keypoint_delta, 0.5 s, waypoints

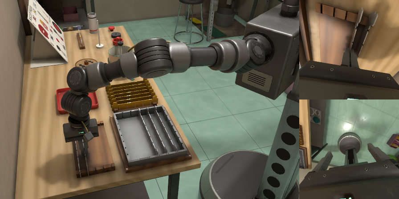R 338 493 1450, 0 100 0, 68 0 73, 110. L -227 799 808, 0 100 0, -96 0 -28, 2. Camera 826, 0 58 81, 100 0 0

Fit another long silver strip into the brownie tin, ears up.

R500500500500500500500500500 L510458503504500502496500499
